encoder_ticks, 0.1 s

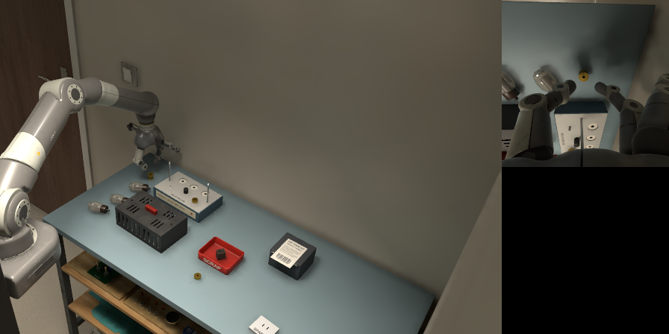R joints -15 65 -26 61 10 64 -15, 789 13 79, 7 -2 -100, 96 -26 7, 33, tips 0 -29 176, 30 124 158, 0 27 178, -30 124 157. Torso joints 874. Base. Camera -629 -861 1272, 77 25 -58, 37 -93 9
1883,2793,1751,2743,2162,2782,1882,33,0,-29,176,30,124,158,0,27,178,-30,124,157,874,0,0,2048

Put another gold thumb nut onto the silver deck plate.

1887,2814,1759,2734,2168,2766,1883,33,0,-29,176,30,125,157,0,28,179,-30,124,157,874,0,0,2048
